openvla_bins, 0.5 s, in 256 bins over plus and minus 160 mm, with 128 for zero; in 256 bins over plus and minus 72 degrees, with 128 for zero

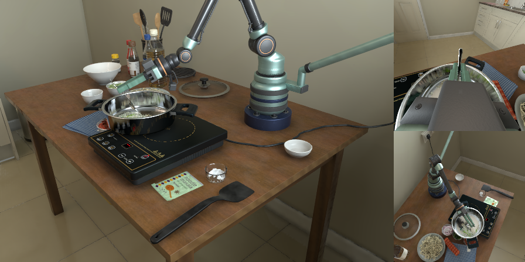R -247 -138 1093, -88 47 -1, -24 -43 87, 7. Camera 556, -3 -89 -45

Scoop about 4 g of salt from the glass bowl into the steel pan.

133 126 128 126 125 134 0
